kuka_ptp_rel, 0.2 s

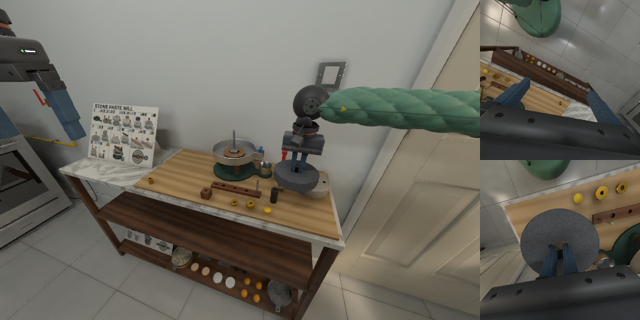R joints 112 49 -96 125 -73 90 -89, 594 -151 151, 0 0 -100, 26 97 0, 12. L joints 156 74 -108 134 136 -110 66, 376 346 354, 0 0 -100, 0 100 0, 110. Torso joints 443. Camera 149 7 446, 86 5 -51, 6 -100 0

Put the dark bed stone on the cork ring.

R: PTP_REL {A1 0.42, A2 -3.66, A3 1.17, A4 -4.17, A5 1.29, A6 1.03, A7 -0.24}
R: GRIP(24.6)
